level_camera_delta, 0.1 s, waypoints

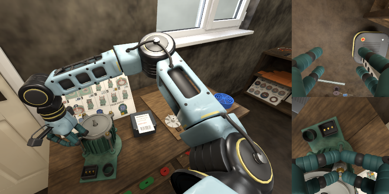R -259 400 259, 2 100 -2, -97 2 22, 0, tips 19 -6 109, 19 7 109, -19 9 109, -19 -10 110. L -451 333 -226, 0 100 0, 65 0 76, 56, tips 19 36 131, 19 -36 131, -19 -37 131, -19 36 131. Base. Head -49 37. Camera 574, 0 61 79, 100 0 0

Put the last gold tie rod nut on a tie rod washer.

R487502510500602501500t500500500i500499499m500497498r500504498 L500500501500500500499t500500500i500500500m500500500r500500500 B500500500 E501500
